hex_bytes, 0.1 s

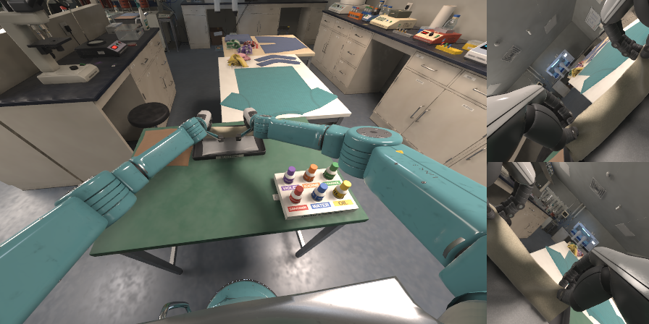R 20 456 599, -6 89 45, -21 -45 87, 0, tips 16 40 123, 21 55 124, 4 56 124. L -155 454 577, -6 89 44, 0 44 -90, 1, tips 16 -40 122, 21 -55 124, 4 -58 124. Base. Head -8 50. Camera 1334, 0 77 64, 100 0 0

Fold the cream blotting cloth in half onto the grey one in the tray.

80D7AA81182D80C802FFF80080080080080080080080080080A84D8097D1803802FFF800800800800800800800800800800800800800800
